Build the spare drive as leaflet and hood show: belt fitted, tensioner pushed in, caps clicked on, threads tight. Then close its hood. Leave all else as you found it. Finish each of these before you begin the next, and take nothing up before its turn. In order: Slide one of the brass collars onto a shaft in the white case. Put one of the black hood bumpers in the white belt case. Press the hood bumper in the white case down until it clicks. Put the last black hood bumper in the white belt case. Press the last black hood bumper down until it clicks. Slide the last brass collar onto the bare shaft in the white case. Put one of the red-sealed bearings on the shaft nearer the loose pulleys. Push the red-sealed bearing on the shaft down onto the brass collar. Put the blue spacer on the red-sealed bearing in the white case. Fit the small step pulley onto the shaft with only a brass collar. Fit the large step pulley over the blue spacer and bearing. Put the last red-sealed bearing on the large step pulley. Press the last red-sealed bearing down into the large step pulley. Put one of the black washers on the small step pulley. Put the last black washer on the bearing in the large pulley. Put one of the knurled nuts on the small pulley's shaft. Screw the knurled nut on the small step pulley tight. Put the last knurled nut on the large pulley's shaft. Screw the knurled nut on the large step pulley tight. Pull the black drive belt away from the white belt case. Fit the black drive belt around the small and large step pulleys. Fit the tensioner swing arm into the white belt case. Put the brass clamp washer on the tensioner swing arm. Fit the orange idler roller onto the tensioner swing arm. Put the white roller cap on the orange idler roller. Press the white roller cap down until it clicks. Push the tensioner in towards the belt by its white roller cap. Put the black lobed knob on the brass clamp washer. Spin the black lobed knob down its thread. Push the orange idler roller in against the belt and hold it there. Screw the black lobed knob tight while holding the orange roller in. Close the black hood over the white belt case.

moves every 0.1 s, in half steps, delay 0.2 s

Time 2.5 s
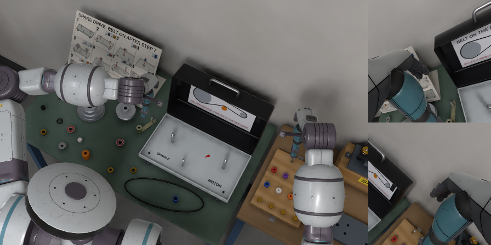C560 R612842429500600500524500597119t521486652i530630654m506630655e604843304 L483869479500600500476500403119t522514652i530370654m506370654e364834466

hold
R500498500 L500498500
R500490500e499488497 L500490500e505512504
R498480499e498476495 L500480500e508518506
R498470499e497462492 L500470500e510512506
R499462497e495452491 L499462497e510500502
R501452498e495444491 L501454498e510494502
R501446498e493438491 L501448498e513490501
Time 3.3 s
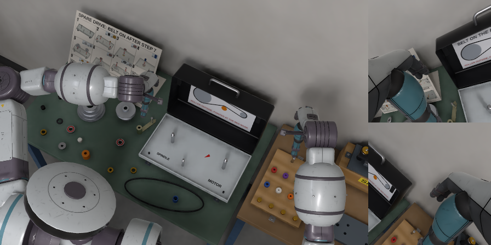C560 R612839429500600500524500597119t521486652i530630654m506630655e603839303 L483866479500600500476500403119t522514652i530370654m506370654e365836467

R500448500e493438491 L500448500e511482500
R500454500e495444491 L499456502502500501500e507480499
R500460500e497450492 L500460500e505476498
R500454500503500499500e495446491 L500454500e506472496
R500456500e495448491 L500456500e506474496
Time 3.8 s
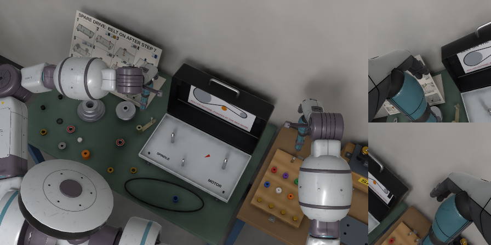C560 R612826428500600500524500597119t521486652i530630654m506630655e601823302 L483852478500600501476501403119t522514652i530370654m506370654e367833467

R500456500e496450494 L500458500e506472496
R500456500e496448494 L501456498e504470495
R500456500e496446494 L500456500e504468495
R501454498e496444494 L500454500e504468495
R501452498e494440493 L500450500e505464493
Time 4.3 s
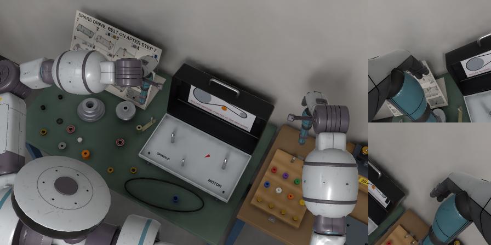C560 R612815428501600501523499597119t521486652i530630654m506630655e600809300 L483841478500600501476501403119t522514652i530370654m506370654e369826466

R501452498e494440493 L500452500e503464493
R498452499e494440493 L498452499e503464493
R498450499e494440493 L498450499e503464493
R500452500e494440493 L501450498503500499500e504464491
R501452498e493440491 L501452498e502462490
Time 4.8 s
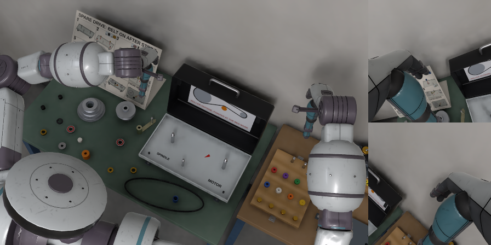C560 R612804428501600501524499597119t521486652i530630654m506630655e599794298 L483830478500600501476501403119t522514652i530370654m506370654e370817464

R501454498e494442489 L501454498e502462490
R499458497e494442489 L500458500e501462487
R501454498502500501500e494436489 L500454500e502460486
R500448500e490430487 L501450498e501456483
R499452497e490430487 L501454498e501460481
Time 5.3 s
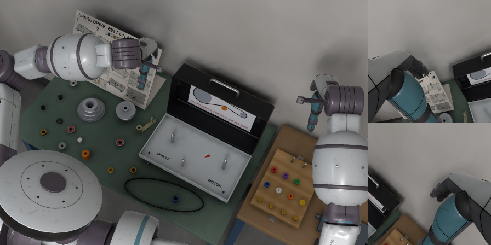C560 R612791428501600501523499597119t521486652i530630654m506630655e597779296 L483817478500600502476502403119t522514652i530370654m506370654e370807462

R499454497e489430489 L498456499e500462478
R500456500e488428488 L498456499e499460476
R500456500e487426490 L500456500e500462474
R499462502e487426490 L500464500e503468473
R501468503e486430492 L501470503e502474468
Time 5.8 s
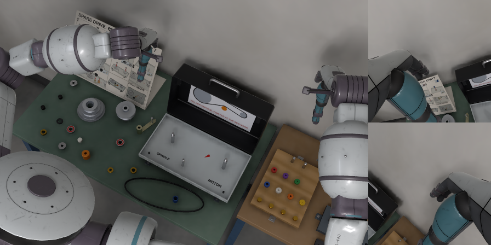C560 R612778427500600502523498597119t521486652i530630654m506630655e595760294 L483804478500600502476502403119t522514652i530370654m506370654e371796457

R502478505e484432496 L501482503498500499500e499480465
R502492505498500499500e489454500 L500494504e504496474
R501504507 L500506504497500501500e507514488
R501514507 L500516504e509524499
R502502505500500500500
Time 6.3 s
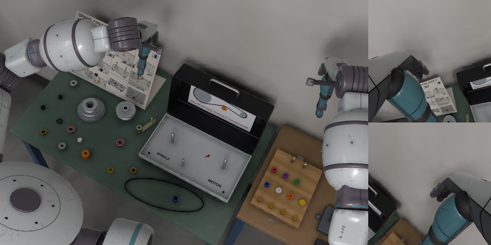C560 R612771428500600501523499597119t521486652i530630654m506630655e591743292 L483797478501600501476501403119t522514652i530370654m506370654e371790449

hold
hold
R499494493
hold
R501504498
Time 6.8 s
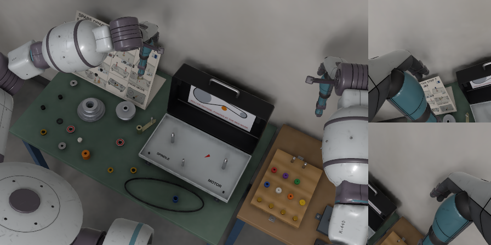C560 R612773429500600500523500597119t521486652i530630654m506630655e591742294 L483800479500600500476500403119t522514652i530370654m506370654e372793449

R501518498
R500534496497502501500e509524493
R499548491496502500500e514534497
R496564488494500500500e516544492
R494580484496500500500e520556489
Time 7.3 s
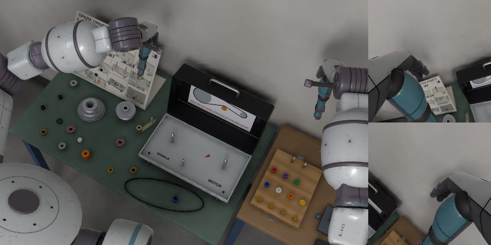C560 R612775429500600500523500597119t521486652i530630654m506630655e592745293 L483800479500600500476500403119t522514652i530370654m506370654e372793449

R490594483495500502500e521566485
R486604481493500501500e521574485
R480608481494500500500e520578484
R473616480494500500500e520590484
R465616479e517598481
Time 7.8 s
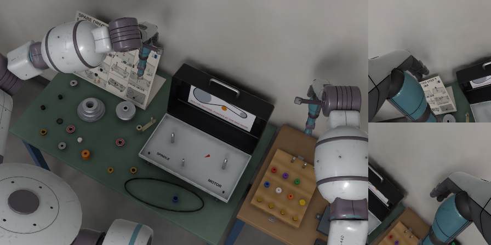C560 R610797425499600494524506597119t521486652i530630654m506630655e596759290 L483799479500600500476500403119t522514652i530370654m506370654e372793449

R459612479498498499500e511598479
R453610478e507598479
R448604479e503600482
R445594482502500501500
R444584483504500502500
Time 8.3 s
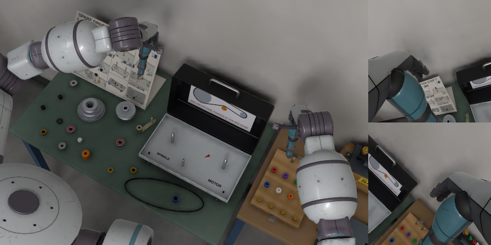C560 R602824420500600491524509597119t521486652i530630654m506630655e600783285 L483799479500600500476500403119t522514652i530370654m506370654e372793449

R442574483504500500500
R443564485504500500500
R445554486506500500500e486576481
R451542488506500500500e485574485
R456536491506500500500e485566485
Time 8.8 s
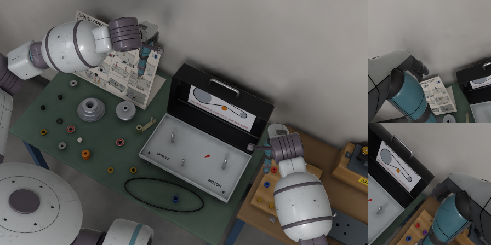C560 R588846415501600494524506597119t521486652i530630654m506630655e598807280 L483799479500600500476500403119t522514652i530370654m506370654e372793449

R466526494506500500500e488546488
R474520496e490536494
R482510497502500501500
R490506498
hold
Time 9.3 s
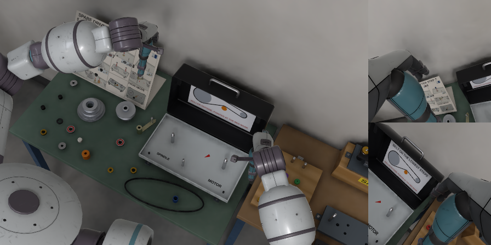C560 R577856413500600500524500597119t521486652i530630654m506630655e595821277 L483799479500600500476500403119t522514652i530370654m506370654e372793449

hold
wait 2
L500502500
L497506501498500499500
L492512503498502499500
L490518504496504498500
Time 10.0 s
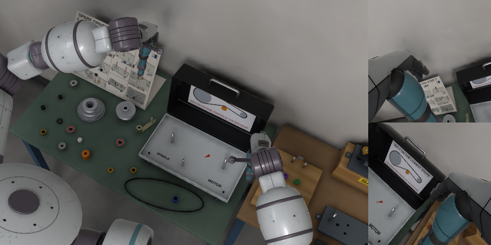C560 R576857413500600500524500597119t521486652i530630654m506630655e595822277 L483799479500600500476500403119t522514652i530370654m506370654e372793449

L487524505497504497500e484530498
L484530506497504497500e480538496
L480536507497506497500e476542496
L475540507495506496500e470546494
L473546508493508495500e467552491
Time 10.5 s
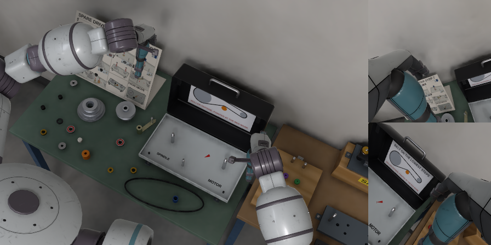C560 R576857413500600500524500597119t521486652i530630654m506630655e595822277 L481804480502600498474498404119t522514652i530370654m506370654e368799449

L468548509493508495500e464554487
L465554507495508496500e459556483
L463562506495508496500e456562482
L459564505493508495500e451564477
L455568503493510495500e449566472
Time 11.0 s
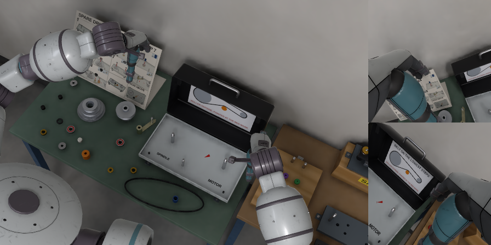C560 R576857413500600500524500597119t521486652i530630654m506630655e595823277 L474816481505600493467495406119t522514652i530370654m506370654e360812446

L451568503496510494500e445566466
L448570500496508494500e442566463
L445574497496508494500e441566458
L441574495498508495500e439564455
L440570494500508496500e438560451
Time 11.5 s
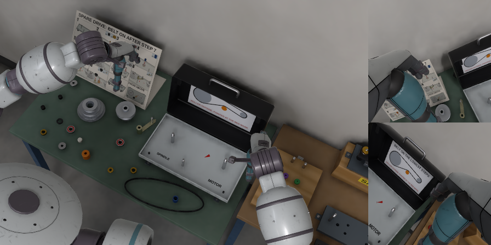C560 R576857413500600500524500597119t521486652i530630654m506630655e595823277 L462833482509599489459493409119t522514652i530370654m506370654e346828439

L437572489499508497500e438556446
L436572487501508498500e438552442
L434570486501508498500e436548439
L433570483501508498500e435544436
L433566479503508499500e435538436
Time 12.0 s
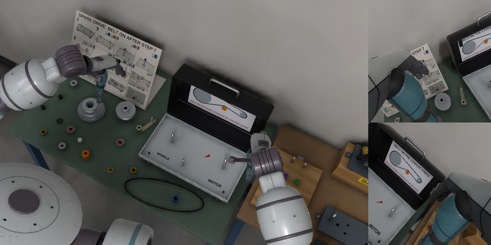C560 R576857413500600500524500597119t521486652i530630654m506630655e594823277 L449849481511599487453494412119t522514652i530370654m506370654e330843426

L434560477504508502500e438530435
L435558475504508502500e440526436
L437554474504508502500e442518437
L439554470503508503500e444514438
L442546472505508504500e447508439
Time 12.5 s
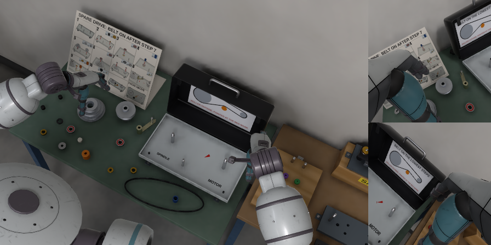C560 R576857413500600500524500597119t521486652i530630654m506630655e594823277 L432866476511599489447496415119t522514652i530370654m506370654e314852410

L444540473505508504500e451504441
L447540471505508504500e452502443
L451534471505508504500e454498449
L456532471505508504500e459494453
L459526472505508504500e462492456
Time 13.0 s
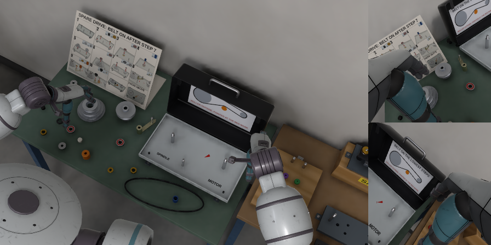C560 R576857413500600500524500597119t521486652i530630654m506630655e595823277 L415879468508599493440499420119t522514652i530370654m506370654e300854394

L463522474505508504500e467490460
L465522475504508506500e470490464
L470516479505506504500e474488468
L473514480503506503500e477488471
L479514483503506503500e481490477
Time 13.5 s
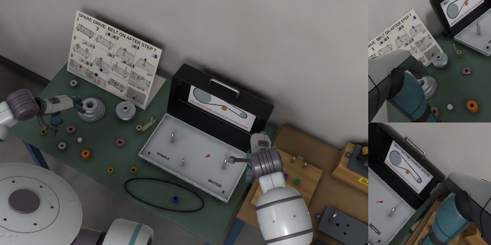C560 R576857413500600500524500597119t521486652i530630654m506630655e595823277 L405886462503600497435500424119t522514652i530370654m506370654e291852383

L482510486e484490482
L486508488501504503500e488492486
L489504491501504503500
L493502495
L497504497
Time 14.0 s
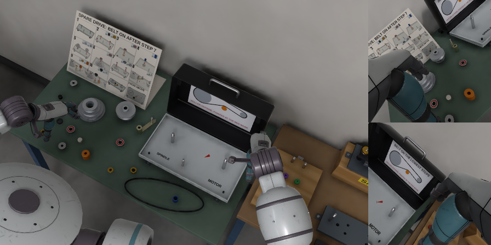C560 R576857413500600500524500597119t521486652i530630654m506630655e595823277 L399889458501600499432500427119t522514652i530370654m506370654e286850377

hold
hold
B501500498
B504503487
B509506469
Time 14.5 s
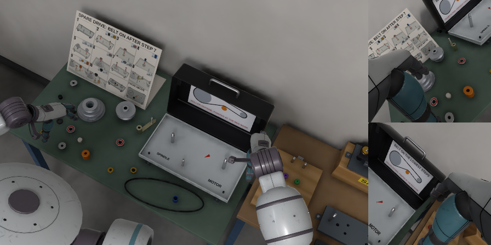C560 R576857413500600500524500597119t521486652i530630654m506630655e595823277 L399889457500600500431500428119t522514652i530370654m506370654e285849377

B515510451
B519512439
B520513437
L499502502 B518512442
B514509455
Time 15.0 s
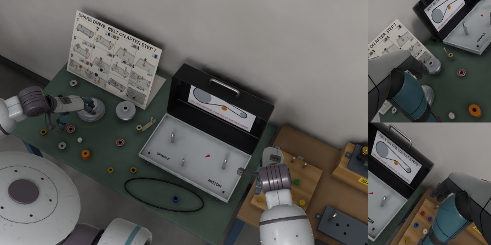C560 R586857398500600500538500593119t521486652i530630654m506630655e587823264 L417889467500600500421500439119t522514652i530370654m506370654e291849399

B508505473
hold
hold
hold
hold
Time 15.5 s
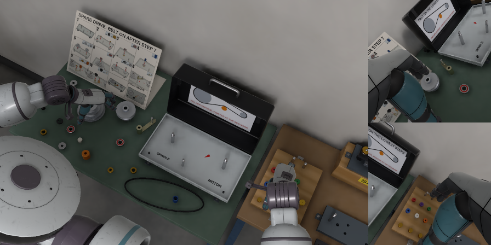C560 R592857386500600500548500588119t521486652i530630654m506630655e576823250 L432889473500600500415500448119t522514652i530370654m506370654e302849425

R499500502
hold
hold
hold
hold
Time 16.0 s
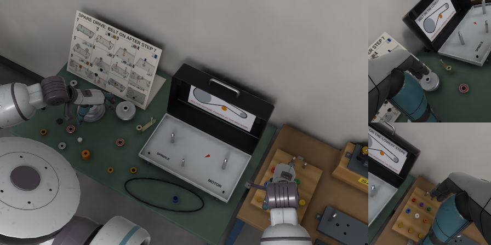C560 R592857386500600500547500588119t521486652i530630654m506630655e577823250 L432889473500600500415500448119t522514652i530370654m506370654e301849424

Lm500501500
Li498500500m500518500
Li495500500m501557481
Li493500499m502566457
Li494500499m502551443
